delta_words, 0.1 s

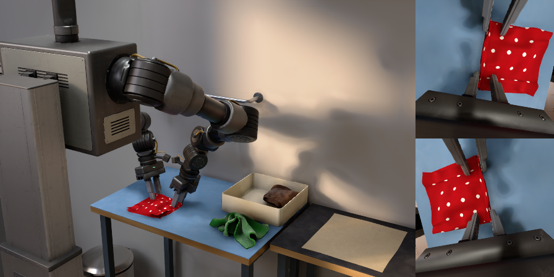R -118 824 1710, -33 93 18, 59 6 81, 25. L -204 824 1775, 21 95 -24, -62 -6 -78, 25. Base. Camera 1640, 0 32 95, 100 1 0

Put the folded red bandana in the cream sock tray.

R left 1 down 1 near 1 tipaway 0 close 3 L left 2 near 1 tipaway 0 close 3 B500500500
